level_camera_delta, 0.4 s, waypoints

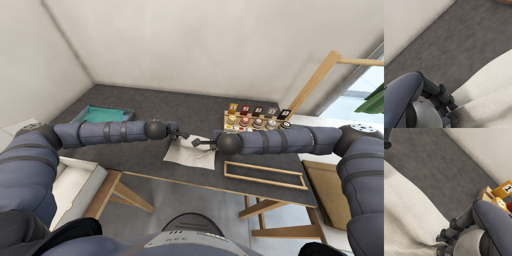R 101 525 325, 0 100 2, 2 -2 100, 0, tips 15 36 125, 24 50 126, 8 51 126, -10 43 56, -22 42 51. L -87 535 382, 1 100 2, -22 2 -98, 0, tips 16 -41 123, 23 -56 125, 6 -55 124, -10 -41 60, -21 -40 54. Base. Head 5 50. Camera 1437, 0 77 64, 100 0 0

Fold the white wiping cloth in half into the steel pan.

R500501500t502523491i496488495m497489494r500500500l501499501 L500500500502500500518t499510501i500493501m501491502r500500504l501500505 B500500499 E501500
